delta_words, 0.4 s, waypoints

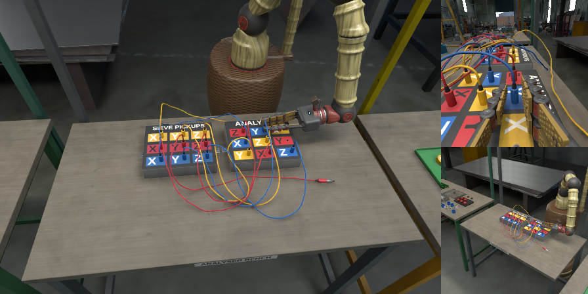R 201 730 759, -98 18 -10, -11 0 99, 24. Base. Camera 809, 2 75 66, 100 -3 0

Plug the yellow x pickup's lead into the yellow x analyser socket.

R right 54 up 33 away 13 tipaway 2 tipright 16 B500500500
